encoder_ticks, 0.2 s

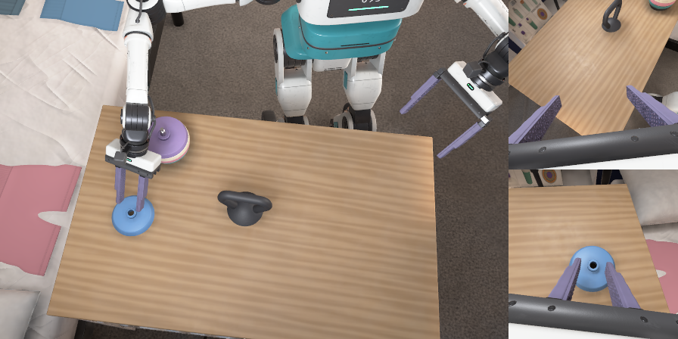R joints 76 87 -84 84 -107 52 32, 510 -657 74, 50 -27 -82, -47 -88 0, 48. L joints 67 35 -35 113 -96 99 2, 466 89 240, 25 -52 -82, -90 -44 0, 128. Torso joints 307. Camera 920 -370 1229, -37 4 -93, 11 99 0
2917,3042,1094,3004,826,2636,2413,48,2805,2448,1654,3331,958,3180,2065,128,307

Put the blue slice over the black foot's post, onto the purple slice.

2914,3032,1094,2988,824,2627,2413,48,2805,2448,1654,3330,959,3180,2065,128,307
